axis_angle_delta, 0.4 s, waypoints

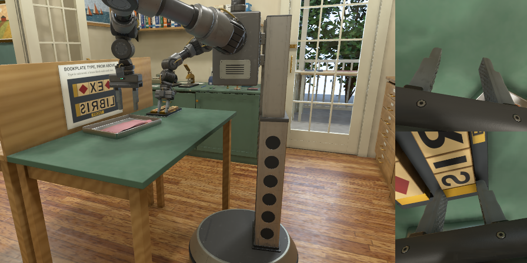R 507 -292 35, 6 37 -93, -99 16 0, 39. L 430 320 182, 0 0 -100, 100 1 0, 51. Base. Camera -40 1283 384, 20 -94 -28, -98 -20 -1

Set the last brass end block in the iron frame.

right position: -0.1 -0.1 -0.2; gripper: 3.5
left position: 0.0 0.0 0.0
base: 0.0 0.0 0.0
